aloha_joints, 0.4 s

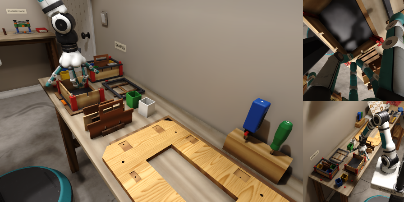R joints 38 21 131 5 24 58, 381 -238 127, 6 -1 -100, -17 -99 0, 12, tips 0 -14 147, 111 -36 131, 8 11 146, -8 11 146, -112 -37 130. Torso joints 798. Base. Camera 19 -942 484, 68 53 -51, 64 -77 7
[0.661, 0.372, 2.293, 0.081, 0.421, 1.005, 0.08, 0.000, -0.014, 0.147, 0.111, -0.036, 0.131, 0.008, 0.011, 0.146, -0.008, 0.011, 0.146, -0.112, -0.037, 0.130, 0.798, 0.000, 0.000, 0.000]

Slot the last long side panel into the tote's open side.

[0.894, 0.501, 2.067, 0.017, 0.554, 0.836, 0.08, 0.000, -0.014, 0.147, 0.113, -0.037, 0.129, 0.009, 0.011, 0.146, -0.009, 0.011, 0.146, -0.112, -0.036, 0.129, 0.798, 0.000, 0.000, 0.000]
